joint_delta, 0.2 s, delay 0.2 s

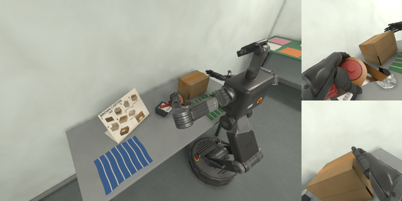R joints -1 60 -26 119 -22 -9 145, 445 -194 982, 39 87 -31, 92 -35 17, 29, tips 56 104 74, 27 143 97, 5 153 103, -18 145 97, -40 123 85. L joints 34 101 -71 130 77 13 9, 349 286 993, 36 -43 -83, -79 32 -51, 96, tips 15 8 123, 21 -112 120, 5 -110 126, -12 -107 122, -28 -106 101. Torso joints 348. Base. Camera -389 914 1876, 67 -33 -67, -50 -86 -8

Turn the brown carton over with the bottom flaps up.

R472403560426522576527499t500500500i500500500m500500500r501499500l500500500 L411566474487417575694493t495475501i499525506m501518502r501511502l500500500
